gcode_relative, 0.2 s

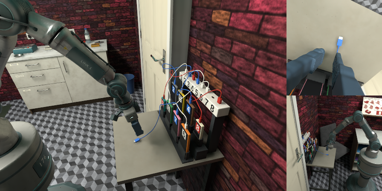R 627 -36 834, 25 2 -97, -7 100 0, 24. Base. Camera 559 -602 1360, 15 84 -52, 97 -22 -6

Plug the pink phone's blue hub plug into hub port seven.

G91 G1 X-13.1 Y7.5 Z-33.3 A3.1 B4.3 C0.7 S23.6
